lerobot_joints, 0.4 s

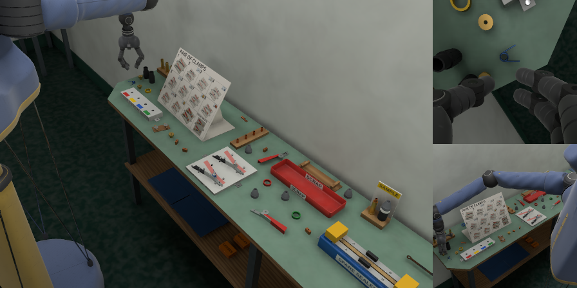R joints 80 23 -104 62 -70 0 22, 927 -193 104, 0 0 -100, -30 95 0, 25, tips 0 -25 177, 15 23 178, -15 23 178. Torso joints 910. Base. Camera -939 -1015 1163, 77 14 -63, 20 -98 2
{"j1.pos": 79.9, "j2.pos": 23.0, "j3.pos": -103.9, "j4.pos": 62.0, "j5.pos": -69.6, "j6.pos": -0.2, "j7.pos": 22.4, "grip.pos": 16, "thumb_x.pos": 0.0, "thumb_y.pos": -24.5, "thumb_z.pos": 176.7, "index_x.pos": 15.2, "index_y.pos": 22.8, "index_z.pos": 178.1, "middle_x.pos": -15.2, "middle_y.pos": 23.1, "middle_z.pos": 178.1, "t1.pos": 910.1, "forward.pos": 0.0, "left.pos": 0.0, "turn_left.pos": 0.0}

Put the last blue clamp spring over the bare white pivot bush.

{"j1.pos": 76.5, "j2.pos": 22.3, "j3.pos": -104.7, "j4.pos": 59.8, "j5.pos": -66.6, "j6.pos": -1.6, "j7.pos": 20.2, "grip.pos": 16, "thumb_x.pos": 0.0, "thumb_y.pos": -25.0, "thumb_z.pos": 176.7, "index_x.pos": 15.2, "index_y.pos": 23.4, "index_z.pos": 178.1, "middle_x.pos": -15.2, "middle_y.pos": 23.2, "middle_z.pos": 178.0, "t1.pos": 910.1, "forward.pos": 0.0, "left.pos": 0.0, "turn_left.pos": 0.0}
